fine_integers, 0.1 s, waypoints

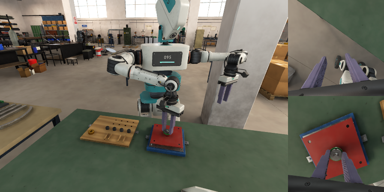R 500 -70 63, 1 0 -100, -75 -66 0, 33. L 340 330 136, 0 0 -100, 42 -91 0, 54. Base. Camera 1061 -263 539, -90 10 -43, 11 99 1
49969,-7008,6293,-28637,12870,-80,3303,34030,32986,13605,-30670,-6740,-43,5357,0,0,0

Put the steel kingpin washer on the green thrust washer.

49990,-7008,6273,-28709,12905,-7,4602,34131,32927,13633,-30671,-6740,-49,5357,0,-1,-2
